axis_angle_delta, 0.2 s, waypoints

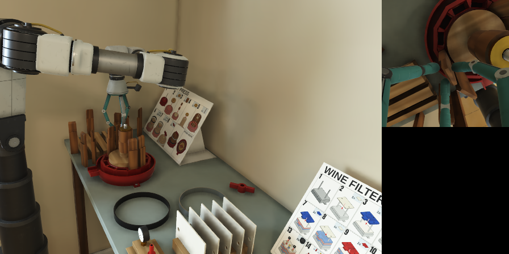R 412 -48 163, -2 -5 -100, -97 -24 3, 21, tips 0 -17 199, 15 9 200, -14 8 200. Base. Camera -320 -1073 674, 70 61 -37, 67 -74 6

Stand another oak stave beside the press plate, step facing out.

position: 0.9 0.9 4.2; rotation: 0.04 0.04 -1.00 1.5; gripper: 2.8; thumb: 0.0 -0.4 0.0; index: 0.3 0.2 0.0; middle: -0.4 0.3 0.0
base: 0.0 0.0 0.0
